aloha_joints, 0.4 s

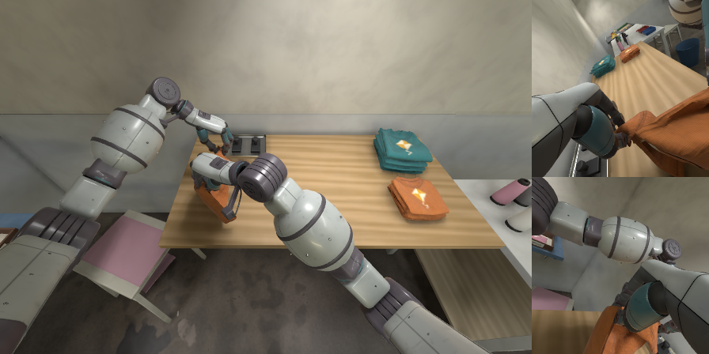R joints 47 14 -43 122 29 -62 4, 589 186 199, 28 38 -88, 51 72 47, 0, tips 20 47 154, 31 65 156, 7 63 153. L joints 69 32 -32 80 83 -87 -56, 781 174 166, 1 -8 -100, -11 99 -8, 2, tips 23 -49 151, 31 -73 154, 6 -71 153. Torso joints 489. Base. Head 0 48. Camera 189 0 673, 67 0 -74, 0 -100 0
[1.206, 0.551, -0.560, 1.401, 1.446, -1.516, -0.978, 0.02, 0.023, -0.049, 0.151, 0.031, -0.073, 0.154, 0.006, -0.071, 0.153, 0.812, 0.238, -0.742, 2.122, 0.506, -1.084, 0.062, 0.00, 0.020, 0.047, 0.154, 0.031, 0.065, 0.156, 0.007, 0.063, 0.153, 0.489, 0.000, 0.000, 0.000, 0.000, 0.837]

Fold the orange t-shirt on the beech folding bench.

[1.240, 0.551, -0.518, 1.443, 1.436, -1.490, -0.839, 0.00, 0.025, -0.071, 0.142, 0.029, -0.055, 0.147, 0.007, -0.064, 0.150, 0.854, 0.224, -0.712, 2.160, 0.491, -1.189, 0.121, 0.00, 0.025, 0.078, 0.141, 0.028, 0.043, 0.146, 0.007, 0.057, 0.150, 0.489, 0.000, 0.000, 0.000, 0.000, 0.837]
